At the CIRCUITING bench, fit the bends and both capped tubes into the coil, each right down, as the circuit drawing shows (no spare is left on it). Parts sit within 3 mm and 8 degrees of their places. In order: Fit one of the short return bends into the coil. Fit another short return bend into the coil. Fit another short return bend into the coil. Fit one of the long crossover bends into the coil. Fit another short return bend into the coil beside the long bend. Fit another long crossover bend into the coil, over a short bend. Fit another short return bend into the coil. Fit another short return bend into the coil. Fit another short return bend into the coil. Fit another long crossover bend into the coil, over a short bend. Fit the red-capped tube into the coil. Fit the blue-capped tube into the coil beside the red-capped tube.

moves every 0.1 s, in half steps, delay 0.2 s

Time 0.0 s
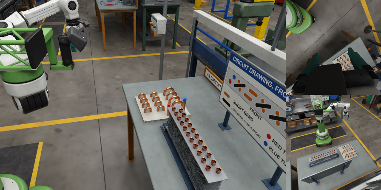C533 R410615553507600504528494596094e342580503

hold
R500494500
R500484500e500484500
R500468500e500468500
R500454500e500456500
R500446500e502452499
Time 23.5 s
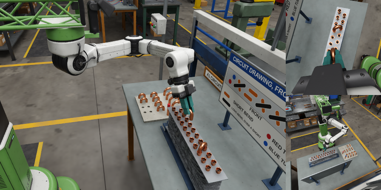C533 R552643438528588461419500442015e489602531

R542504393499532498500e563504408
R543508395500530500500e558504402
R541516398500526500500e552506398
R540528400499520498500e542514400
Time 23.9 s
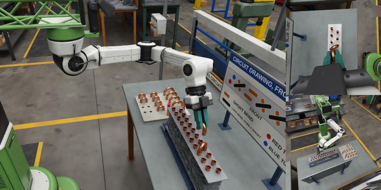C533 R561644415518588455407500463015e504603512

R537538408499516498500e531522404
R529546431e520522424
R520546455499502498500e509524450
R511538480e503520477
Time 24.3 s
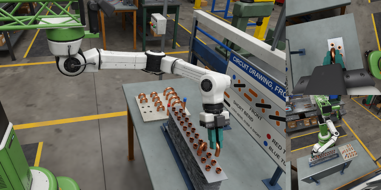C533 R569650394510588453403500477015e513606490

R504526494500500500500e501512491
R503514501
R500508500
hold
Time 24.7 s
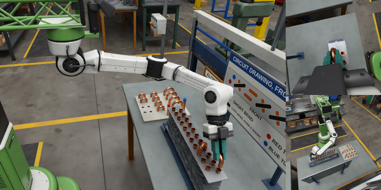C533 R571657390511588453403500478015e515610483

hold
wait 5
R499508503
R499516503
R499520503498500501500
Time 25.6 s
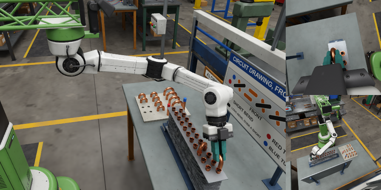C533 R571658390511588453403500478015e515610483

R498518501
R500518500
R500518500
R500512500
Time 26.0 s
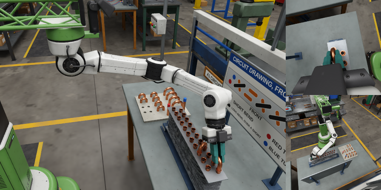C533 R571662390510587452403499478015e514613483

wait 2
R500506500500500500510
R500506500500500500506
hold
R500504500
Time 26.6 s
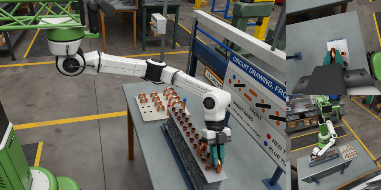C533 R571664390511587452403500478015e514614483

hold
hold
hold
hold
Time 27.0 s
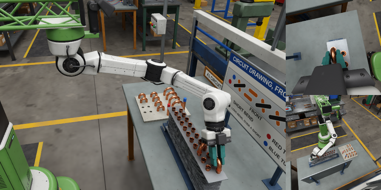C533 R571665390510587452403499478021e514615483

hold
R500480500
R498460501
R496448506e503470512
R490452517501500502508e500468522
R478462546500498500500
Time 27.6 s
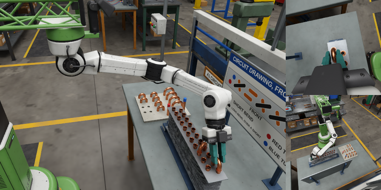C533 R571660390511587452403500478021e514613483

R466474573500494500500
R458486591500488500500
R454496597500484500500e456500601
R454504602501476502500e448496602
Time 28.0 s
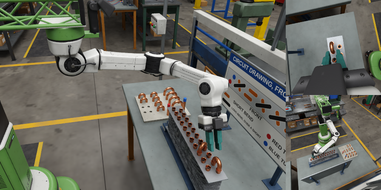C533 R567652400512587453403500475021e512608494

R457508603501472502500e441500597
R456512601500470500500e433504593
R456514601500468500500
R457514603501468502500
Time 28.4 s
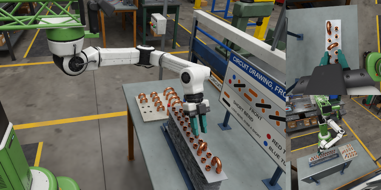C533 R557652421519587455408500460029e501609516

R457516603501468502500e420508573
R456520601501468502500e416504568
R458520600500468500500e410504564
R458520600500468500500
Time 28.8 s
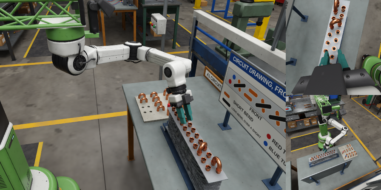C533 R548656443529587461421500439029e484610534

R456520601501468502500
R456522601503468501500
R457524603502468499500e398508537
R459524602500468500500e396506531
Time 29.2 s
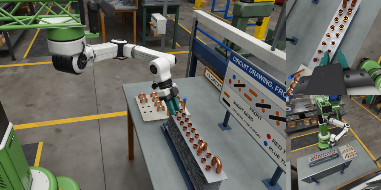C533 R539660465538587469438499422029e464613546

R458526600500468500500e396508522
R458526600500468500500e398510515
R456528601501468502500
R457528603501468502500
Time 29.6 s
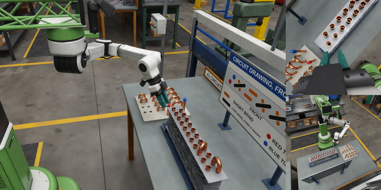C533 R530665487545587479458500409029e441615553

R458530600500468500500
R458532600500468500500e412508492
R458532600500468500500
R459534602503468501500
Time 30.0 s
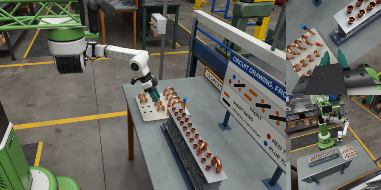C533 R520672508548587490481500402029e420618554

R458536600503468501500
R460538600500470500500e442512481
R461542597500472500500e449512482
R464546594500478500500e460514482
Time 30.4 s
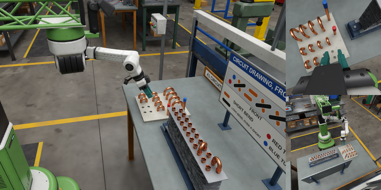C533 R512679530549587502505500400029e404620550

R468548588500484500500e469516483
R475548569e482514488
R485544547502496499500
R496532526
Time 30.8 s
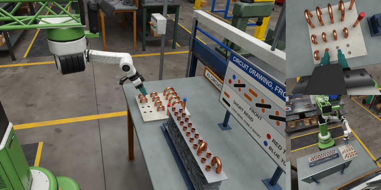C533 R504689550548587510521500402029e394623546

R500522511
R502512504
R502506499
R502502499
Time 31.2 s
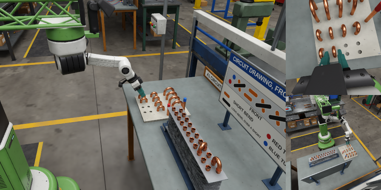C533 R502697557548587511523500403029e394626545

hold
hold
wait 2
R502512499
R506526500
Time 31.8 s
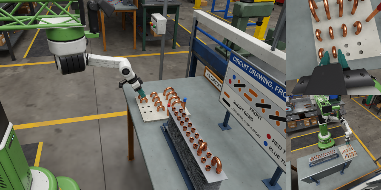C533 R502698557548587511523500403029e394627545

R509536501499500503500
R510538502
R509532501
R506520500
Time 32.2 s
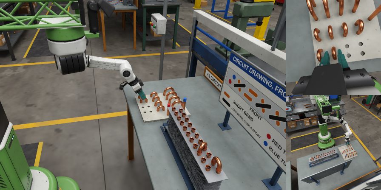C533 R504702557547587511523500403029e396630545

R503508501
R500502500
hold
R499500498500500500471
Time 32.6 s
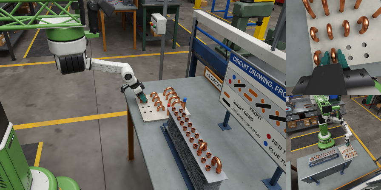C533 R505707558547588511523500403029e398632544

hold
hold
hold
hold
hold
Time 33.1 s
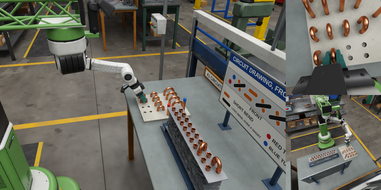C533 R505707557547588511523500403017e398633544

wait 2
R500480500
R501456497
R506430489500502500500e494460516
R509414475500504500500e500452520
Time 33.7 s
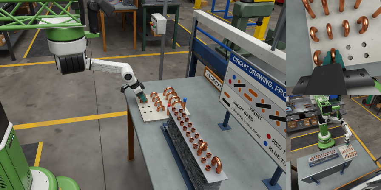C533 R505706557547588511523500403015e398632544

R517410454500508500500e506456519
R525416435500512500500e517462519
R530426422500520500500e528462521
R530434416500526500500e535464520
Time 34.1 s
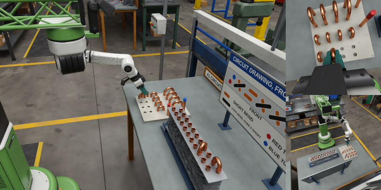C533 R507689552547588510520500402015e398623548

R532442411498528501500e540474518
R535446407498530501500e549476518
R536450405499532498500e556478515
R534454401500532500500e563480515
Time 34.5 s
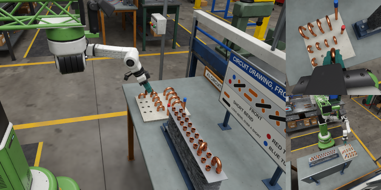C533 R513675534548588502503500400015e405616552

R534456401500530500500e573476513
R536460400500530500500
R536464400500532500500
R535466398500532500500
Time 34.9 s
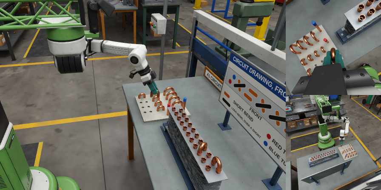C533 R521665513547588491480500402015e419611555

R535466398497530499500e591482494
R535468398497530499500
R535472398500532500500
R534474396500532500500
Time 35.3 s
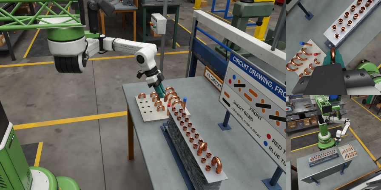C533 R528657492543588480458500409015e438607555

R534476396500530500500e600486469
R534476396500530500500e602482459
R536478396499530498500e599486452
R536482396499532498500
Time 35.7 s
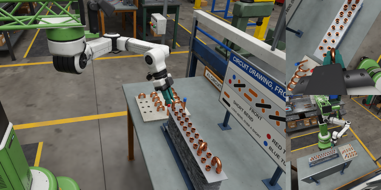C533 R536652470537588470438500421015e460605549

R534484396500532500500
R534484395500530500500
R534488395499530498500e583494428
R534490396499530498500e577496424
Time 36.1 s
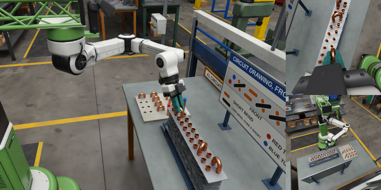C533 R543648447529588463422500438015e481603538

R534494396500530500500e573500417
R534498396498530501500e567502413
R534504396497528499500
R535510398499524498500
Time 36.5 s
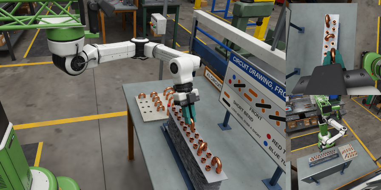C533 R551646425520588457410500457015e498602521

R533522404500518500500
R531530413500512500500e534516416
R523540436499506498500e522514439
R515542459
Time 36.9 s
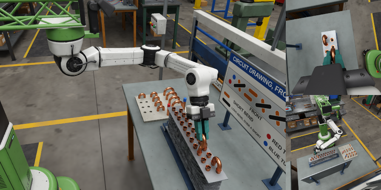C533 R558648403511588454403499475015e510605501

R507534482
R502522495500500500500
R501512502
R501506502
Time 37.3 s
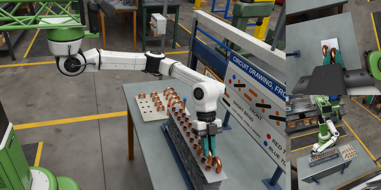C533 R562656393511588453403500477015e513608491

R500502500
hold
hold
hold
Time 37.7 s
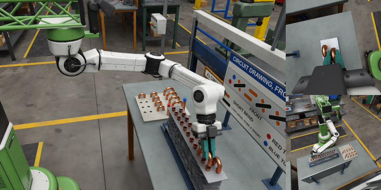C533 R562658393510588453403500478015e513609490

R498508501
R498516501
R498520501
R498518501
R500518500
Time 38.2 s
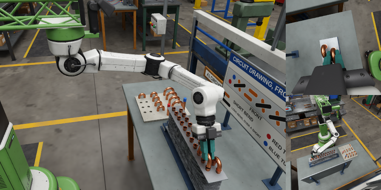C533 R562661393510588453403500478015e512610490

R500520500
R500512500
hold
hold
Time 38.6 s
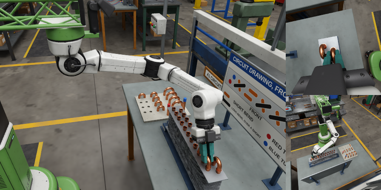C533 R562664393511588453403500478015e512613490

R498508501500500500510
R498508501500500500506
hold
hold
hold
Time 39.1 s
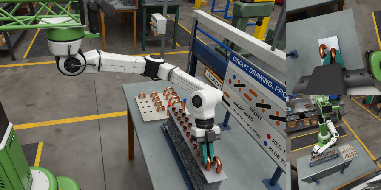C533 R562664393511588453403500478015e512613491

hold
hold
hold
R500498500
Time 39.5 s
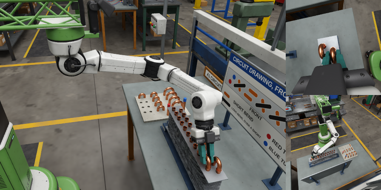C533 R561665393511588453403500478021e512614490

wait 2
R500480500
R501460502
R499448507e504466509
R497448519500498500508
R494454548500496500500
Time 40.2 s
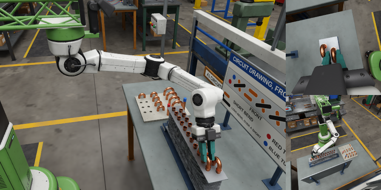C533 R562661393511588453403500478021e512612491

R492464579500492500500
R490478600500484500500e464488585
R491490606500476500500e456488590
R491498608500470500500e449494589
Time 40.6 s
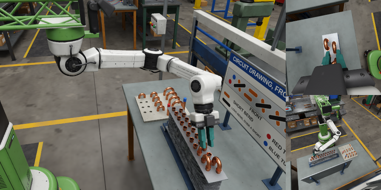C533 R561651403512588454403500474021e510607500

R493502607500466500500e446500582
R493506607500464500500e441500577
R491510608500462500500e439500571
R491512608500462500500e436498569
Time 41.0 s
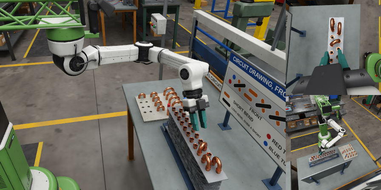C533 R559650426523587457411501454029e499605519

R493514607500464500500e435498562
R493514607500464500500e435500556
R493516607500462500500e434504550
R493520607500462500500e433508546
